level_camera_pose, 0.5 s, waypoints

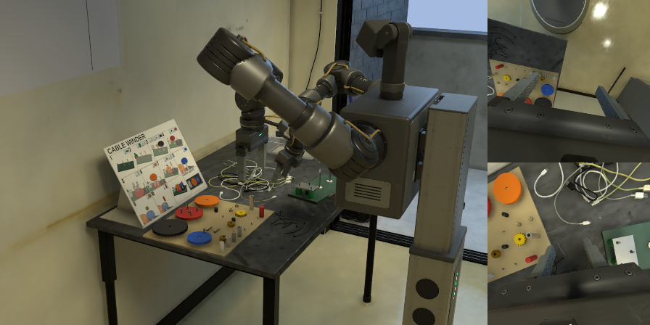R 133 805 2066, -34 90 26, 61 0 79, 55. L 25 601 1591, 0 100 0, -46 0 -89, 110. Base. Camera 925, 0 34 94, 100 0 0
R533701767466590526561500579055 L506650648500600500454500411110 B500500500

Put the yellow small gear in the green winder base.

R508700750466591526561500579055
